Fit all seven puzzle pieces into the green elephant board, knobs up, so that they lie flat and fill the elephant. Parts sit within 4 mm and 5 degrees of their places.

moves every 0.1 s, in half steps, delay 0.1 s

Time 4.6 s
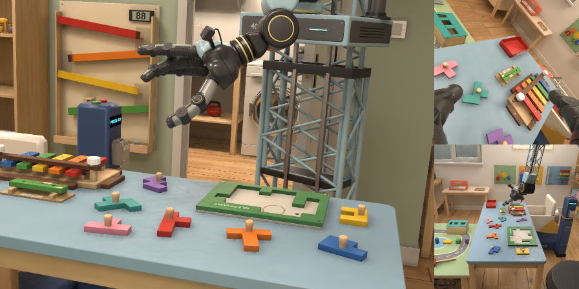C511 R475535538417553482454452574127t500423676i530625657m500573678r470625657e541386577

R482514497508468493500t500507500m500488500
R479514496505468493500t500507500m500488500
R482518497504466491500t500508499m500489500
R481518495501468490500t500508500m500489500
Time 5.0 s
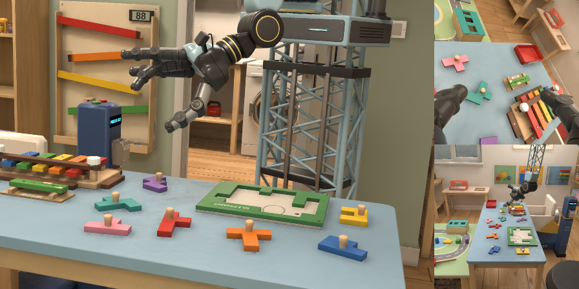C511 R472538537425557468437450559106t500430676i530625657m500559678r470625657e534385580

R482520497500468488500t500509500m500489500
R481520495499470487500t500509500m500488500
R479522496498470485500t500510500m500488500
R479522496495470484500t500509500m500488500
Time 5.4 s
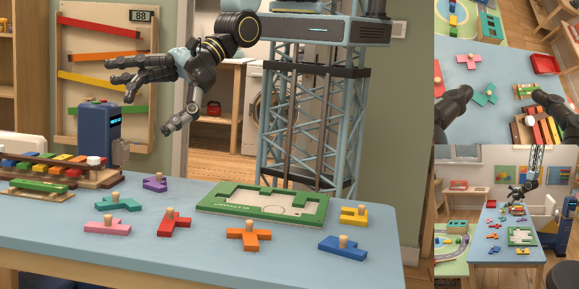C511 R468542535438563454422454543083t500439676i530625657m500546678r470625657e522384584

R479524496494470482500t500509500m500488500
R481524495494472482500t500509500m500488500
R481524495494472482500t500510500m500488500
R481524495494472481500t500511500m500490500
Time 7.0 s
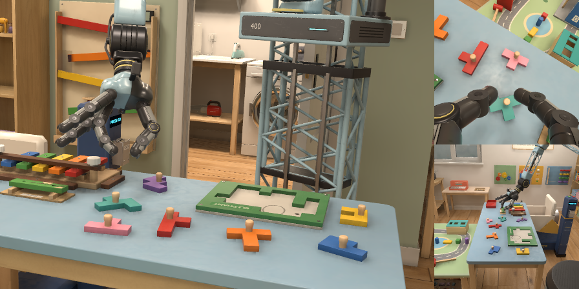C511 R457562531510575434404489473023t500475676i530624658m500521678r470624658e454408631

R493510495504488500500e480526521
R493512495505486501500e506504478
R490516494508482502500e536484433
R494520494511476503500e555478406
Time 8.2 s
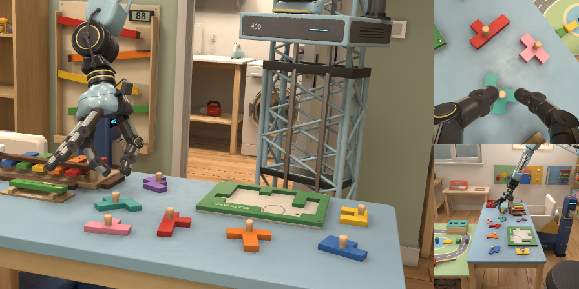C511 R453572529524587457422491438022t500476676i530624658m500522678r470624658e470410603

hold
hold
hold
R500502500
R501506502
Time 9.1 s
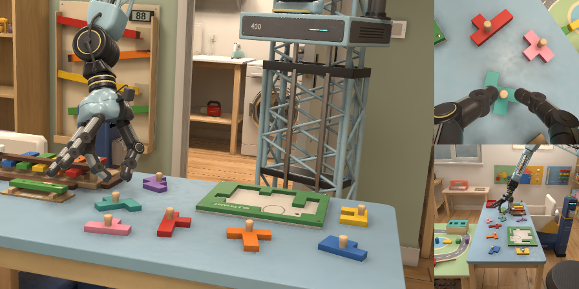C511 R454575529524588459423491436022t500476676i530624658m500522678r470624658e471413601

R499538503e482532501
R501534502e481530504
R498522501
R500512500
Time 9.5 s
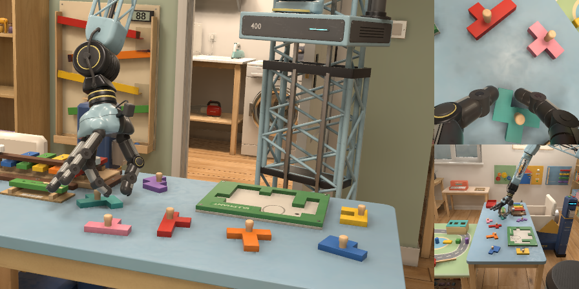C511 R454583529524588459423491436022t500476676i530624658m500522678r470624658e467419601

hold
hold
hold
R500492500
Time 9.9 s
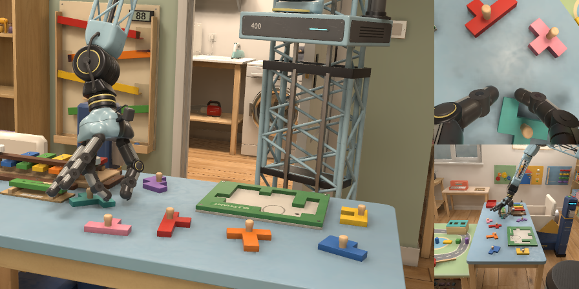C511 R454585529524588459423491436022t500476676i530624658m500522678r470624658e467421601

R500478500
R500452500500502500500
R500428500500504500500
R499414503500516500500e525424520
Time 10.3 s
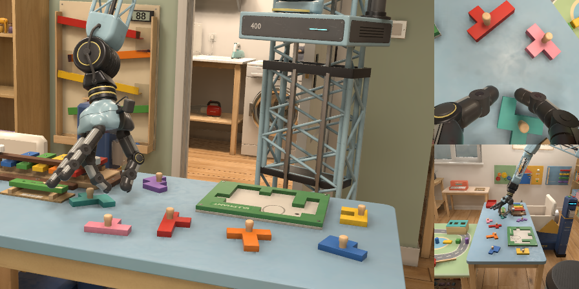C511 R453578529524588458423491437022t500476676i530624658m500522678r470624658e468417601

R498416504500530500500e522422531
R496436505500546500500e509436539
R495460503500552500500e494456545
R497484502500542500500e483480539
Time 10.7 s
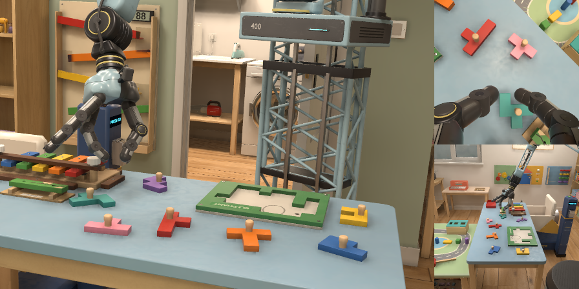C511 R453563530512588454410490458022t500476676i530624658m500522678r470624658e473401607

R497496502499524498500e484496528
R497498499499512498500e484502521
R500500500500510500500
R498500501500512500500e483504519
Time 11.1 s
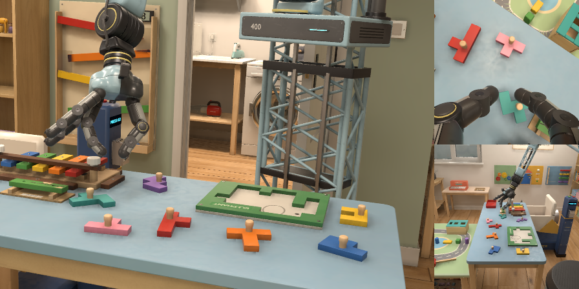C511 R452562530505588452404491474022t500476676i530624658m500522678r470624658e470399613

R499500503500512500500
R497498499500510500500e489502513
R497500499500510500500e493502508
R500500500500512500500e502498499
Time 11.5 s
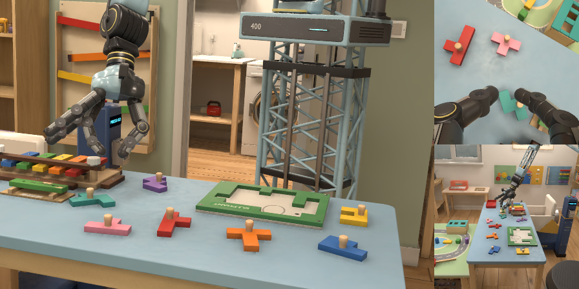C511 R451562530501588452402491482022t500476676i530624658m500522678r470624658e466400618

R504504502500512500500
R501500502500512500500
R502498499500514500500
R497498499500522500500e558480444
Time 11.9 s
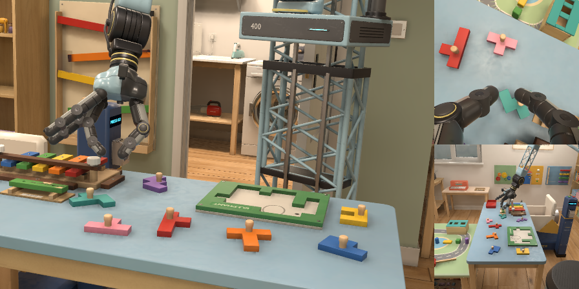C511 R452562530497588452401491490022t500476676i530624658m500522678r470624658e470398613

R494498501500530500500
R497500499501534502500
R497500499501536502500
R497498499501542502500
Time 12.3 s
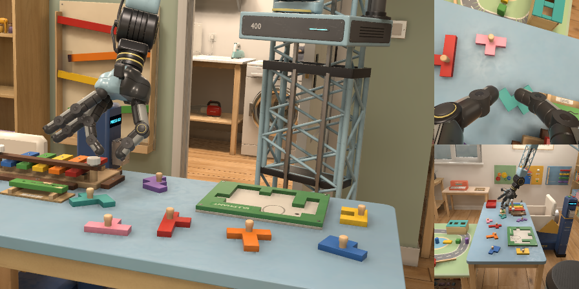C511 R451562530488588454401491511022t500476676i530624658m500522678r470624658e482395602

R494498501501546502500
R497500499501548502500
R496500500501552502500
R496500500501556502500
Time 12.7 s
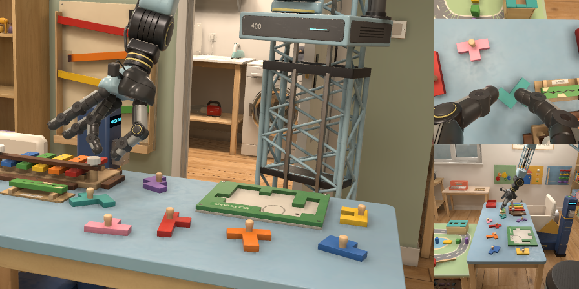C511 R449562531474588460409492541022t500476676i530624658m500522678r470624658e499394589

R495500499501562502500
R495502499501564502500
R495502499501568502500
R493502500503568501500
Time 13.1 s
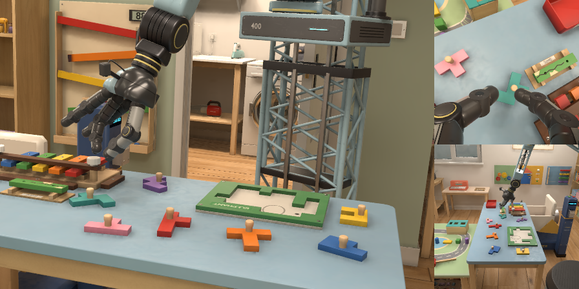C511 R447562531460588474435492575022t500476676i530624658m500522678r470624658e518397576

R494500497503570501500
R492500498503570501500
R492502498501570502500
R490502499502568503500e581584456
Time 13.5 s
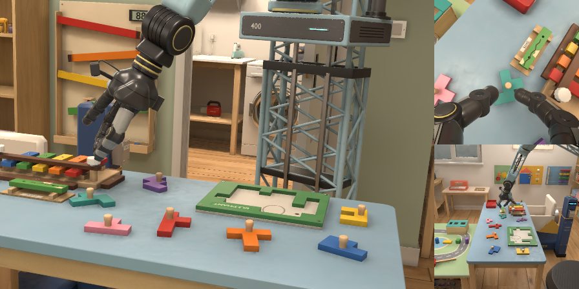C511 R445562532453588497478492597022t500476676i530624658m500522678r470624658e539407565

R490502499504568502500e560586463
R488500500503570501500e535586468
R487502501503570501500e521590472
R485506502503568501500e517602474
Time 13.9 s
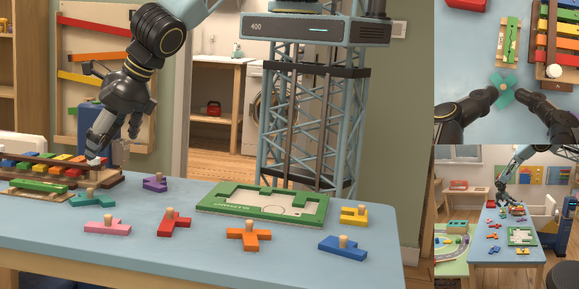C511 R443562532457588519526492596022t500476676i530624658m500522678r470624658e551423557

R487518501502562499500e507616475
R488532500502556499500e496622481
R491546501500542500500e493612488
R492554502500526500500e492596493
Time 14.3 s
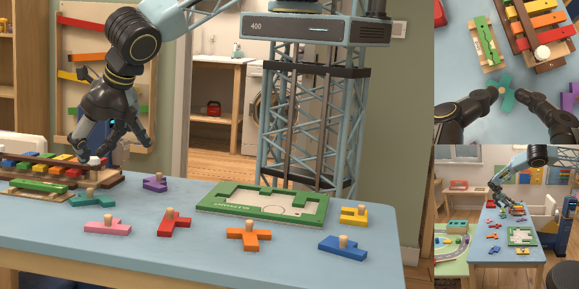C511 R441566532469588536564491577022t500476676i530624658m500522678r470624658e553445553

R497544502500512500500e492560498
R498526504
R499510503
hold
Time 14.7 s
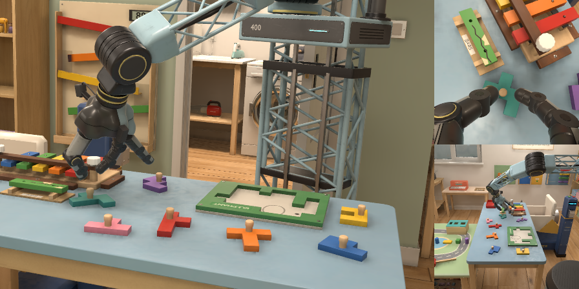C511 R440574532472588539570491571022t500476676i530624658m500522678r470624658e551459552

hold
hold
R498502501
R497506499
R496514500
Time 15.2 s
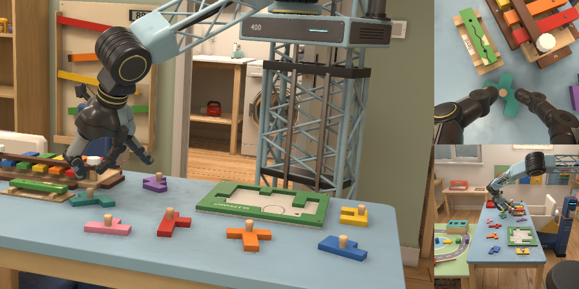C511 R440574532472588539570491571022t500476676i530624658m500522678r470624658e551459552

R496522500
R497530502
R498534501
R498534501e494528501
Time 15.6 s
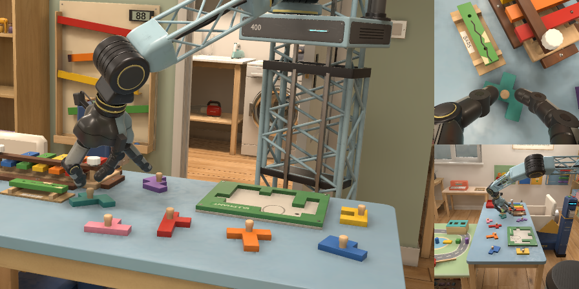C511 R440579532472588539570491571022t500476676i530624658m500522678r470624658e549462552

R500528500e498528501
R500518500e500522500
R500510500e502516499
Re502506499
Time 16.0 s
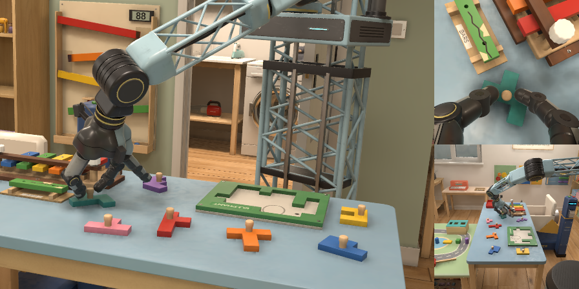C511 R439584532472588539570491571022t500477676i530624658m500522678r470624658e549467552

R501502502t500499500
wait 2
Rt500504500m500497500
Rt500505500m500496500
Rt500505500m500496500
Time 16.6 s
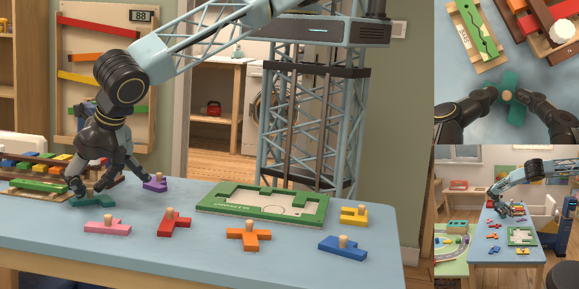C511 R440584532472588539570491571021t500477676i530624658m500521678r470624658e549467552

Rt500505500m500496500
Rt500505500m500496500
Rt500501500m500499500
Rt500502499i500499500m500496499r500499500
Rt500504498i500496504m500492497r500496504
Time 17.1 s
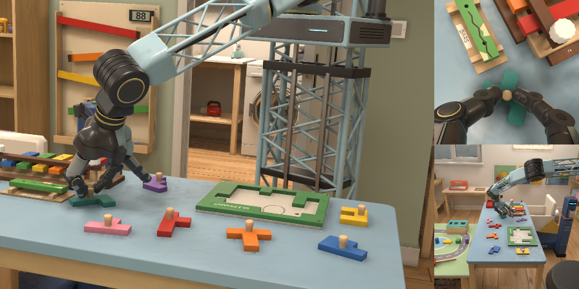C511 R440584532472588539570491571012t500482676i530624658m500518678r470624658e549467552

R498496501i500493506r500493506
R500488500t500505498i500493505m500492497r500493505
R501470502t500504499m500495498
R505446501500496500500t500503499m500496499
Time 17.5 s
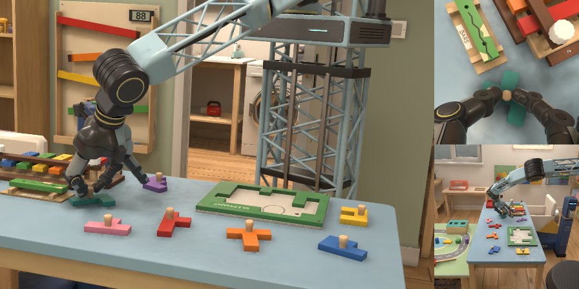C511 R439583532472588539570491571011t500482676i530617664m500516678r470617664e549467552

R511436503500484500500i500496503r500496503
R525446507500468500500i500496503r500496503
R536468511500452500500
R545486514501442502500i500499500m500495498r500499500
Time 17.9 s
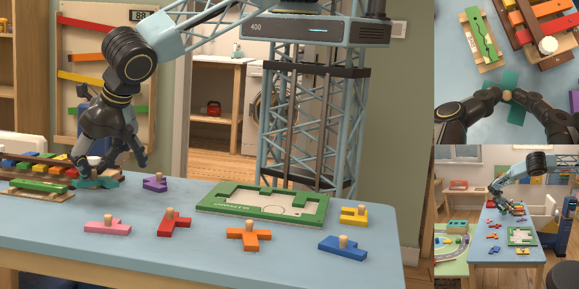C511 R442573533468588535561491579012t500482676i530612667m500517678r470612667e556456552

R548496516501434502500t500504499m500494498
R550498515501432502500i500498501r500498501
R548498516500434500500t500505498i500496502m500493497r500496502
R547500517500438500500i500494504m500492497r500494504
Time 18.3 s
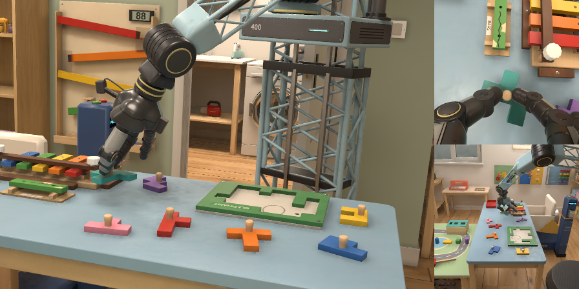C511 R451571535456588518521491597011t500482676i530610668m500517678r470610668e568439554

R542500517500440500500i500494504r500494504
R539498517500442500500i500495503r500495503
R538496515500444500500i500496502r500496502
R537498513500446500500e381414545
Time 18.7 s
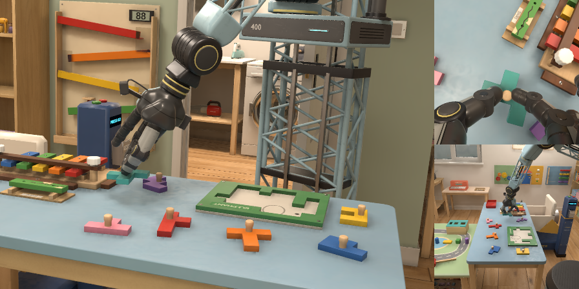C511 R460571538452588498478490597011t500482676i530603672m500516678r470603672e557416560

R537498513499444498500e384430546
R539498512499442498500e385444548
R541500516499436498500e385454552
R542500517499432498500e388466553
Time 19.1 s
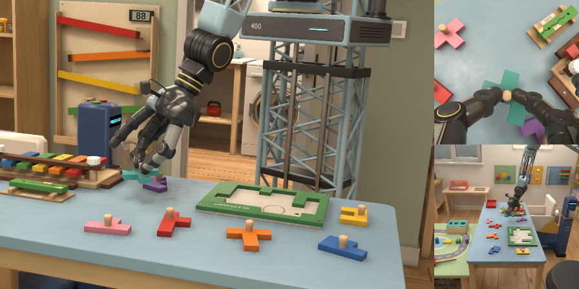C511 R468571540456587480442490581011t500482676i530601673m500516678r470601673e536401568

R544500516500432496500e395474551
R544500516500432496500
R542502517501430497500
R542504517499430498500
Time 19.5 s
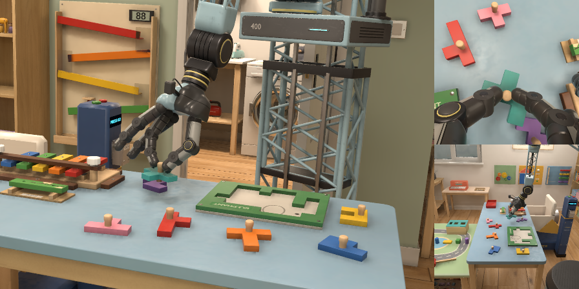C511 R478570543471588462411490545011t500482676i530601673m500516678r470601673e518396577

R542502517499430498500
R540502518501432497500e423496547
R539502517501432497500e427500546
R539502517501432497500e427502546
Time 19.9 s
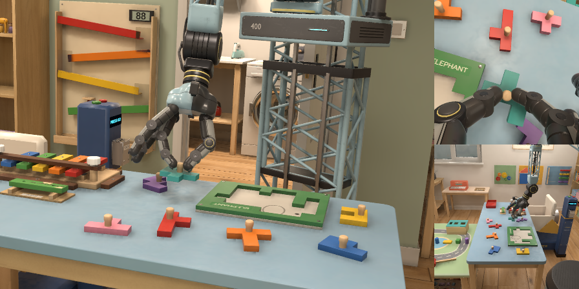C511 R487571545492588452401489498011t500482676i530601673m500516678r470601673e504395585

R538504518501434497500e430504547
R534504515501436497500e434506545
R533504513503442498500
R528504512503446498500e453508531
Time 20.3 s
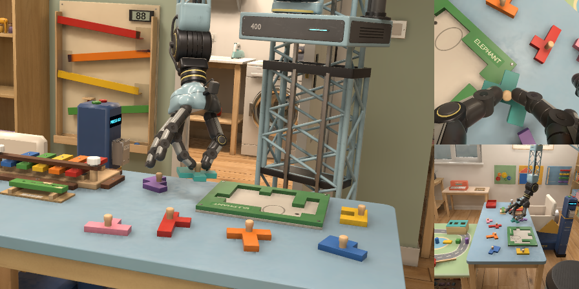C511 R497570548515587454412490453011t500482676i530601673m500516678r470601673e492395593

R528504512502448499500e489508504
R528504512502446499500e526506473
R534504511503446501500e543506462
R537504509503440501500e543508459
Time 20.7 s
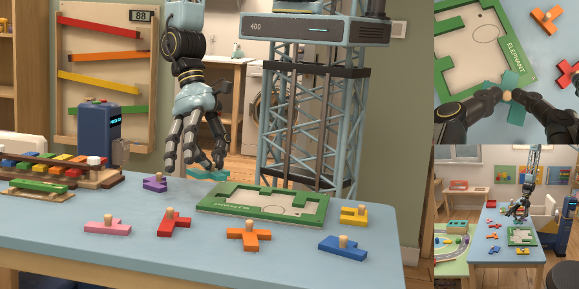C511 R504570550531587463436490423011t500482676i530601673m500516678r470601673e490396594

R538504510503436501500e550512455
R538508510502436499500e563516445
R539518508503442501500
R529530506501456502500
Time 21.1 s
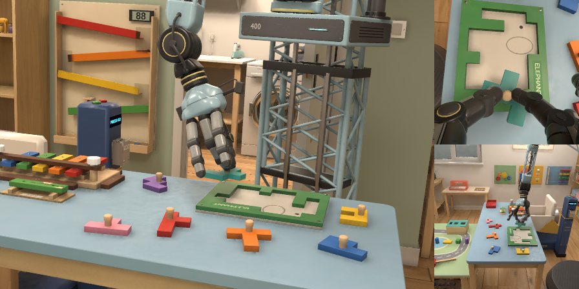C511 R512571552544587480475490404011t500482676i530601673m500516678r470601673e500397586

R515538503501472502500
R506534503502486499500
R503522498t500504499m500493498
Rt500503499i500503499m500495498r500503499
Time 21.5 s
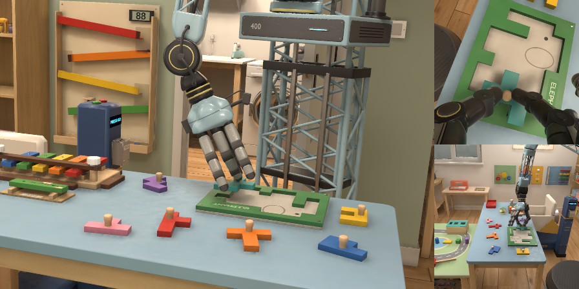C511 R517577553547588491498491400011t500482676i530601673m500516678r470601673e505404578

R500502500498500501500i500505497r500505497
Ri500506496r500506496
Ri500505497r500505497
Ri500505497r500505497
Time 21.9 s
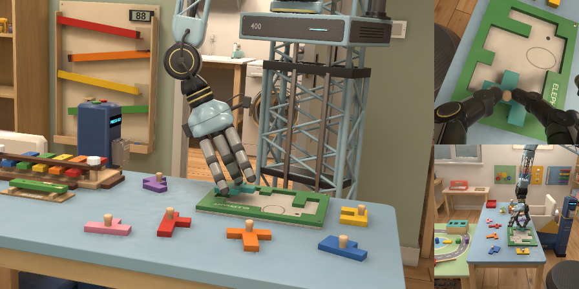C511 R517579553547588491498491400011t500482676i530605671m500517678r470605671e505405578

hold
hold
R502502499499500503500
R503502498
R505502497
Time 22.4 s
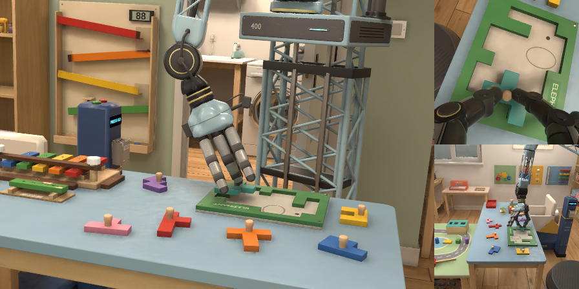C511 R517579553547588491498490400011t500482676i530610668m500517678r470610668e505405578

R502504499
R500506500
R500506500
R500506500
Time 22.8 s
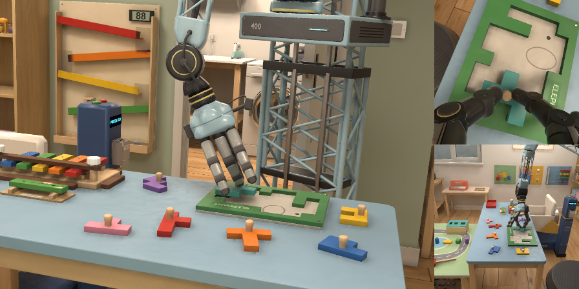C511 R518580553546588491499490400011t500482676i530610668m500517678r470610668e505406577

R500508500
R500510500
R500512500
R498510501498500501500
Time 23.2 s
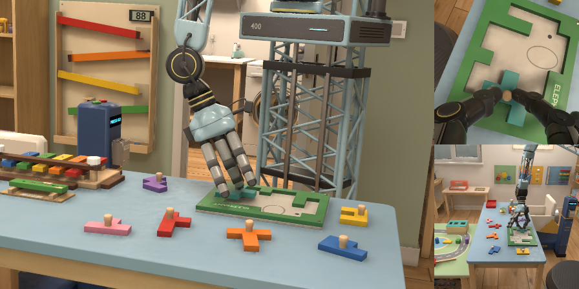C511 R518581553546588491498490400011t500482676i530610668m500517678r470610668e505407577

R498506501
R498502501
hold
hold
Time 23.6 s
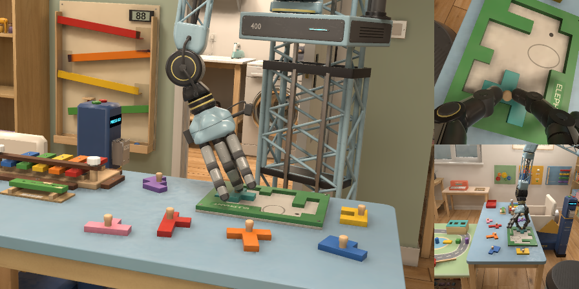C511 R518583553546588490498490401011t500482676i530610668m500517678r470610668e504408577

R500502500t500502500m500497499
R500504500500500500500t500501500m500499500
R500502500t500499500m500501500
hold
Rt500498500m500501500
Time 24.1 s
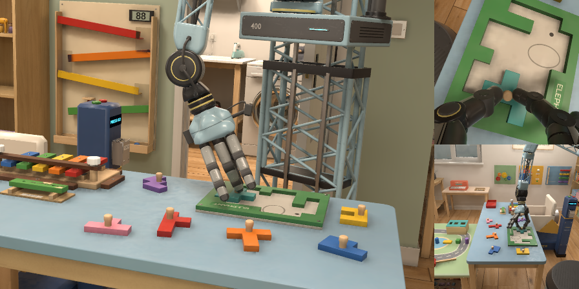C511 R518583553546588490498490401013t500483676i530610668m500519678r470610668e504408577

Rt500497500m500501500
Rt500494501m500504500
Rt500493501m500503500
Rt500493501m500501500
hold
Rt500494501
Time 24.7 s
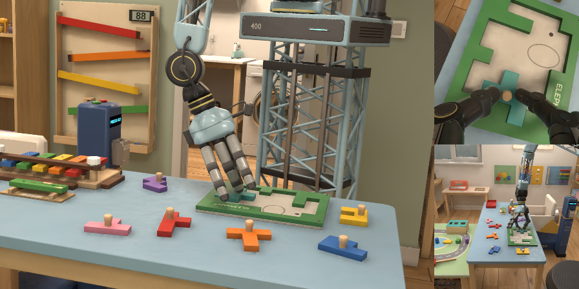C511 R518583553546588490498490401020t500478675i530610668m500521678r470610668e504408577

R501500502
R501494502
R500482500
R500460493500502500500i500503498r500503498
R501442481500506500500t500501500i500509494m500501500r500509494e522452515
